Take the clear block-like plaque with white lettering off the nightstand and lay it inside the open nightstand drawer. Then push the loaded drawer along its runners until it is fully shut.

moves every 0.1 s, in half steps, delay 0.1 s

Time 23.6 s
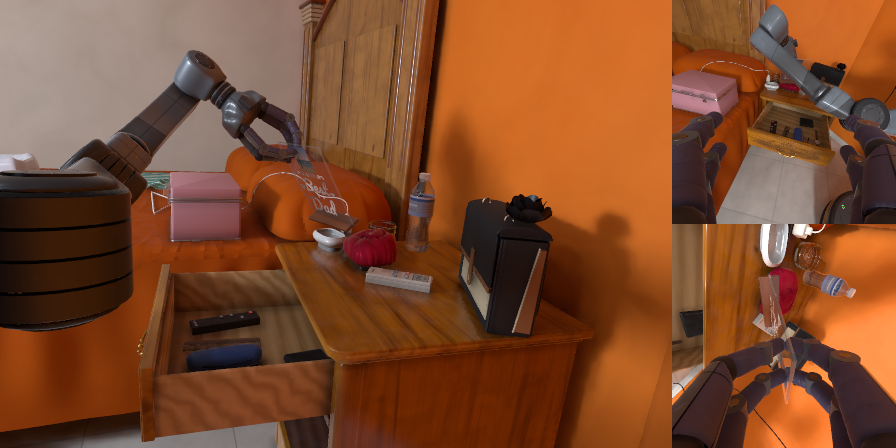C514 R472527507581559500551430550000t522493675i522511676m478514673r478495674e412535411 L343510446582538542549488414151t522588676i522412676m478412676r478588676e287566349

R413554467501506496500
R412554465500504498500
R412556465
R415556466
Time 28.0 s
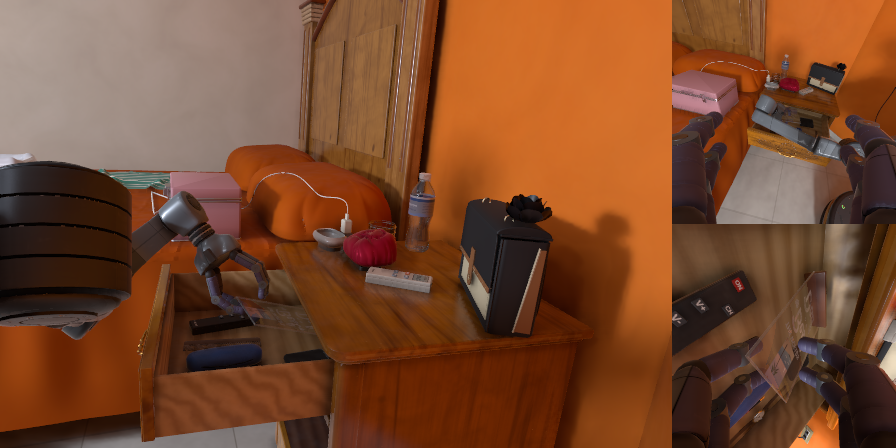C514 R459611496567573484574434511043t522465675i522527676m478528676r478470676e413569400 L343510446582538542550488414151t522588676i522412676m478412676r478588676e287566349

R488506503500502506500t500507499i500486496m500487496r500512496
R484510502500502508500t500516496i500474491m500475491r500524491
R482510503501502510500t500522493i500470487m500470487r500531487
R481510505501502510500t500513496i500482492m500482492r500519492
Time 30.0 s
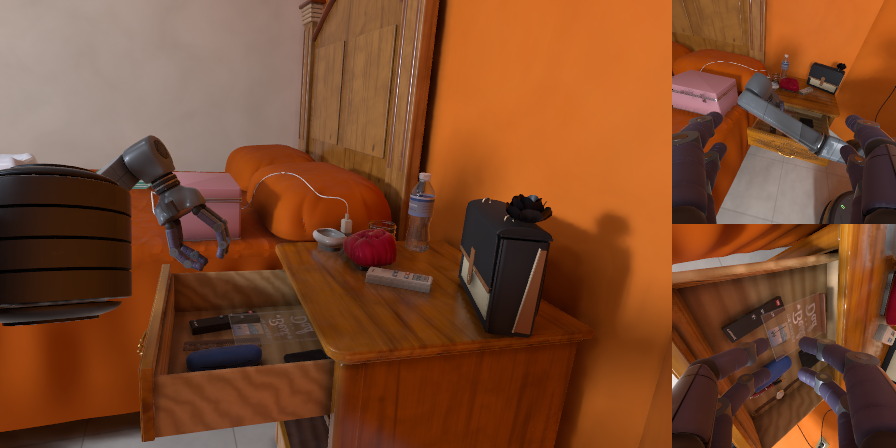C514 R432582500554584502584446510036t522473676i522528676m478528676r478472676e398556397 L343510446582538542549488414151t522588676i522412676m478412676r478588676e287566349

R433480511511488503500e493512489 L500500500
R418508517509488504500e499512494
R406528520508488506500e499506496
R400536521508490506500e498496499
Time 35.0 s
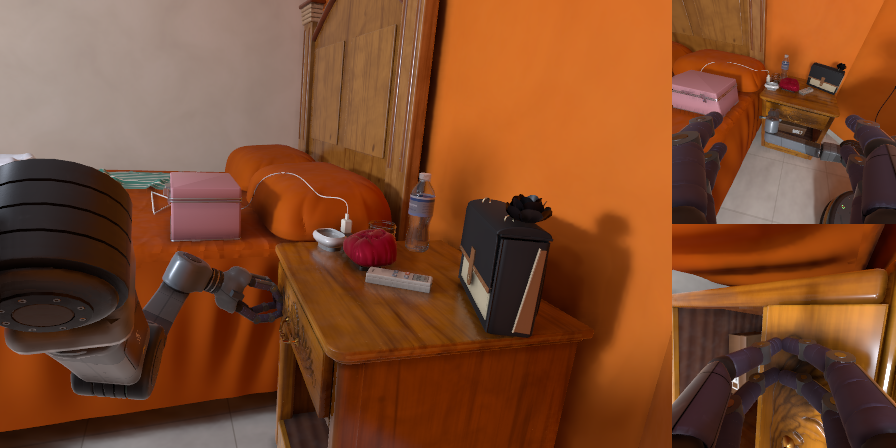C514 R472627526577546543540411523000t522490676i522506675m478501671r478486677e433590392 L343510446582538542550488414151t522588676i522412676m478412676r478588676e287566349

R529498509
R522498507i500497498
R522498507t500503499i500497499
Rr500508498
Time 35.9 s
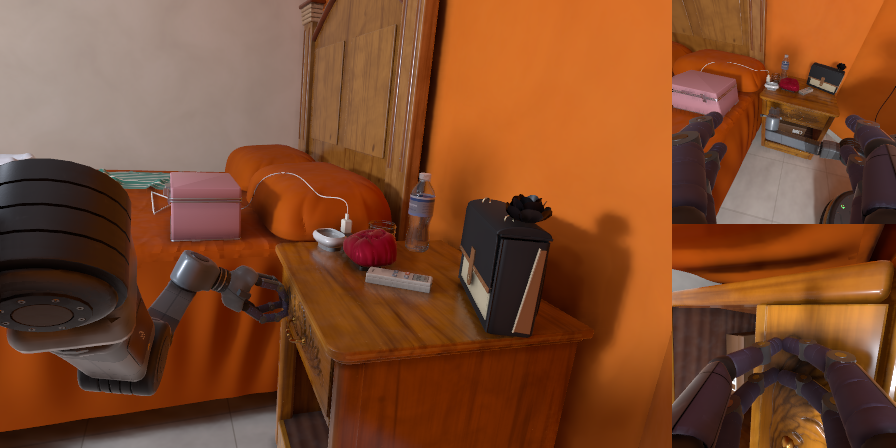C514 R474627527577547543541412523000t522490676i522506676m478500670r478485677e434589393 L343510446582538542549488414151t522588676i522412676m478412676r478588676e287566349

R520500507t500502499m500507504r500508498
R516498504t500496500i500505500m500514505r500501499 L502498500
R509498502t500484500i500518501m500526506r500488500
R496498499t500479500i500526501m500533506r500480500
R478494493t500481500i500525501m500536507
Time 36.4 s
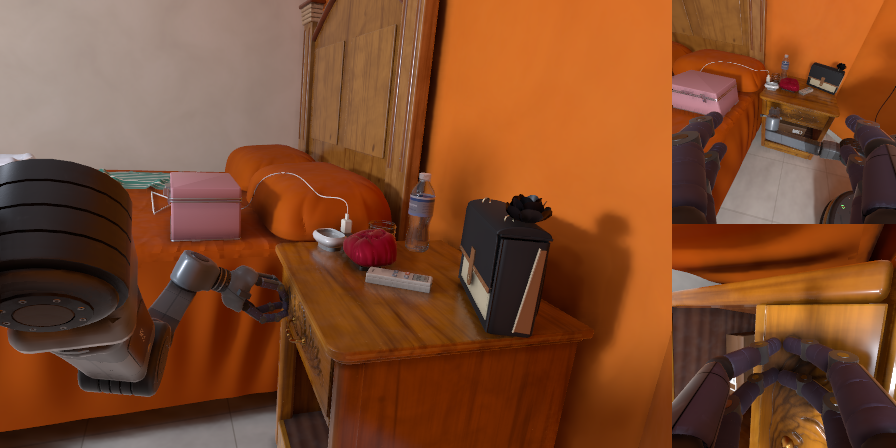C514 R474627526577547543541411523014t522480676i522513675m478504669r478480676e433590392 L343510446582538542549488414151t522588676i522412676m478412676r478588676e287566350

R462486489500498500500t500490500i500520501m500535506
R448484484499498502500t500497500i500508500m500529504r500497500 L502500500
R436480483496498507500i500501500m500514501 L500500500
R431472482492500510500i500497500m500497500
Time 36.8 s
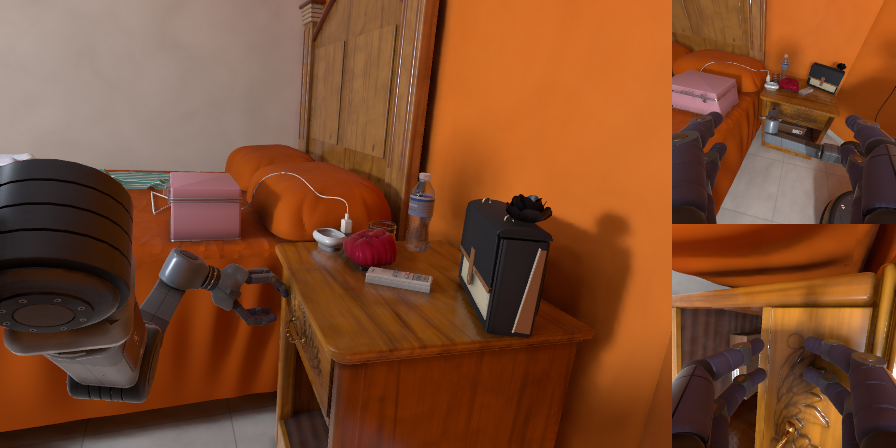C514 R465624523576548544541412524050t522467676i522536676m478542676r478466677e428591389 L344510446582538542549488414151t522588676i522412676m478412676r478588676e287566350

R433458482491500515500t500501500m500490500
R437452481490500517500r500501500e449480494
R439450480488500519500
R444452481488502519500i500499500m500497500r500502500 L502500500
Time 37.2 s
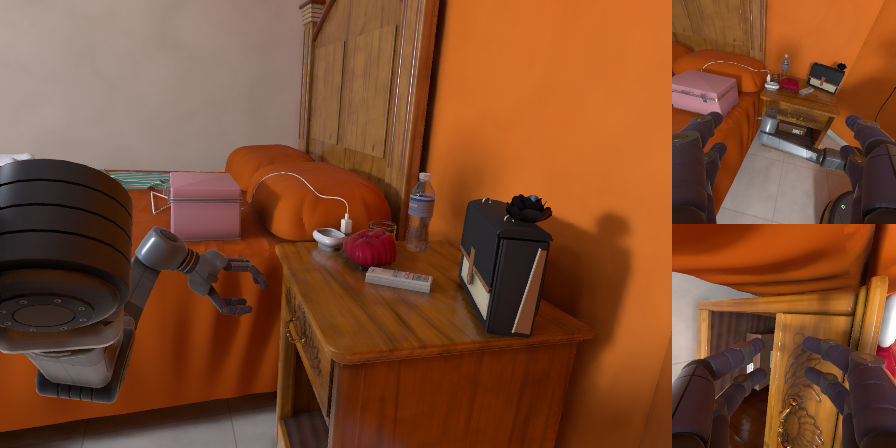C514 R450616519570559541551419530047t522467676i522533676m478535676r478466677e418587388 L343510446582538542550488414151t522588676i522412676m478412676r478588676e287566349

R453460485490502517500
R462466489491500513500
R473476492494500510500
R483486496
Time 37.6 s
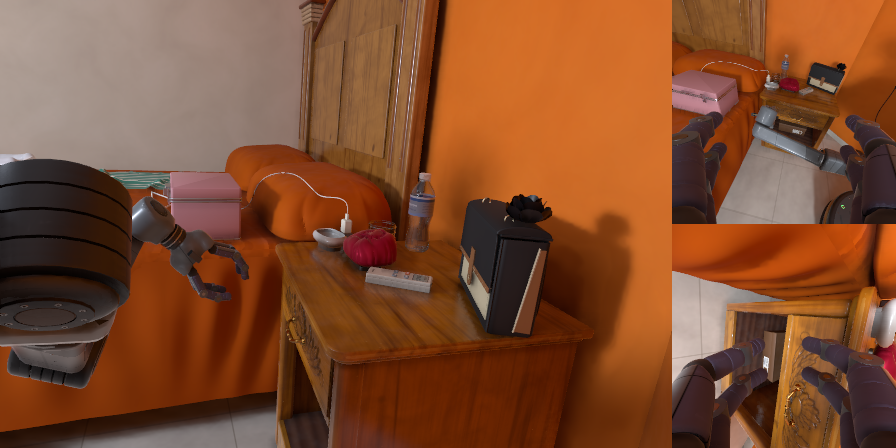C514 R440608516562569536560428535046t522467676i522532676m478533676r478468677e412582389 L343510446582538542549488414151t522588676i522412676m478412676r478588676e287566349

R493496498499502502500
hold
hold
hold
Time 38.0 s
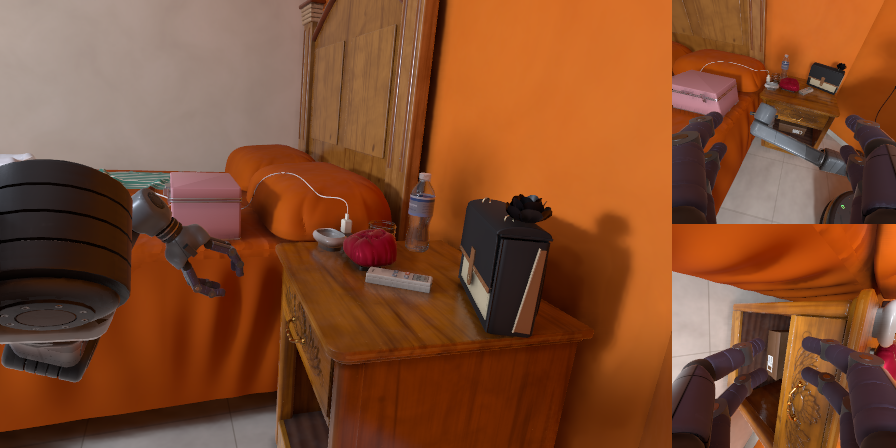C514 R439607516561571535561429535046t522467676i522532676m478532676r478468677e411582390 L343510446582538542550488414151t522588676i522412676m478412676r478588676e287566349

hold
hold
hold
hold
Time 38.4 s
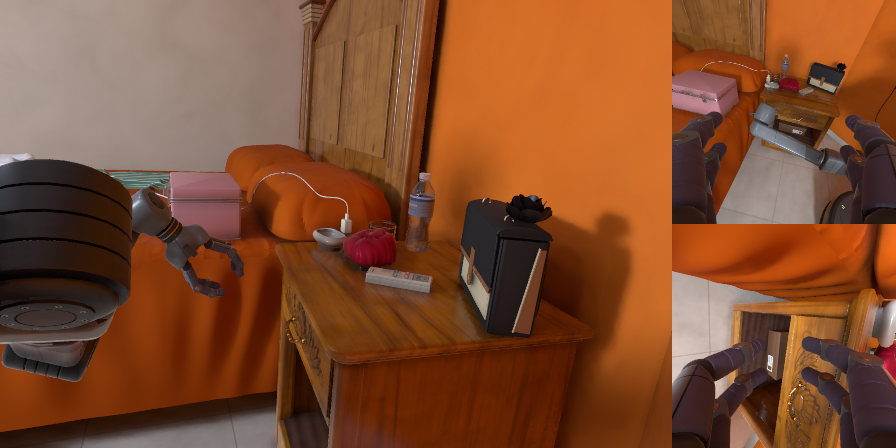C514 R439607516561571535561429535046t522467676i522532676m478532676r478468677e411582390 L343510446582538542550488414151t522588676i522412676m478412676r478588676e287566349

hold
hold
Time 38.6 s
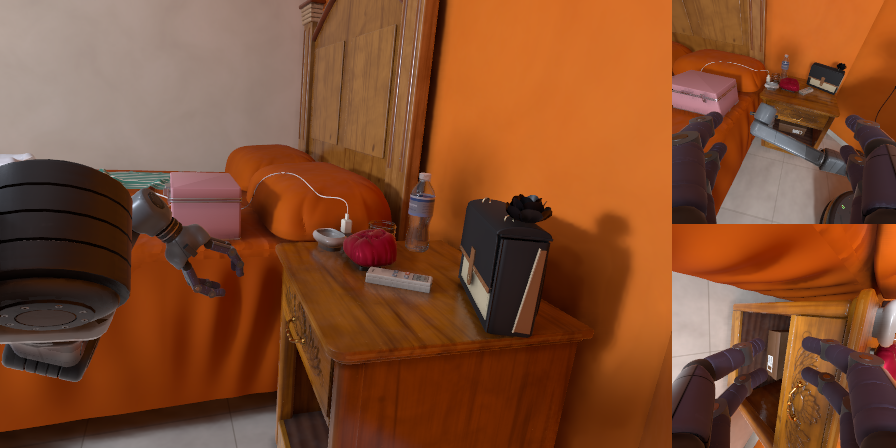C514 R439607516561571535561429535046t522467676i522532676m478532676r478468677e411582390 L343510446582538542550488414151t522588676i522412676m478412676r478588676e287566349

hold
hold
hold
hold
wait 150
done
